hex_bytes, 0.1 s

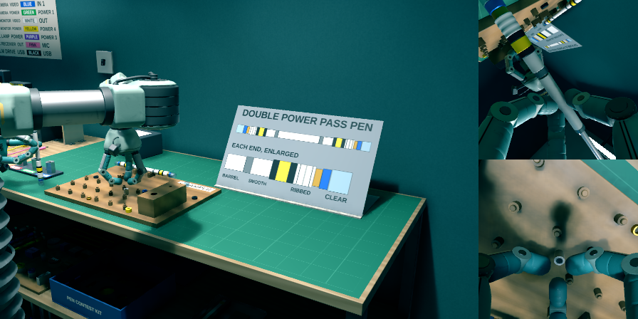R -294 401 1108, 0 100 1, -87 -1 49, 18, tips 0 -17 132, 14 8 132, -15 8 132. L -568 329 1212, 100 -1 1, -1 0 100, 5, tips 0 16 147, 5 -6 143, -6 -6 143. Base. Camera 446, 0 29 96, 100 0 0

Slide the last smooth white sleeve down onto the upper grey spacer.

800800800800800800DFF800800800800800800800800800800800800800800800FFF800800800800800800800800800800800800
